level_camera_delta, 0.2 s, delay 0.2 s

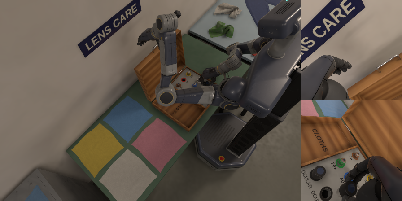R 244 1096 701, 0 100 0, -98 0 20, 24, tips 15 25 124, 24 64 126, 6 64 125, -10 43 56, -22 41 51. L -69 738 712, 0 100 0, 75 0 -66, 96, tips 15 12 123, 21 -106 124, 4 -106 125, -13 -107 122, -28 -104 102. Base. Camera 1224, -9 87 48, 99 11 0

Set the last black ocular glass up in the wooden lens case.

R500523480499499500485t502513497i499492498m500495498r500499501l500500500 L500500500500500500500 B500500500
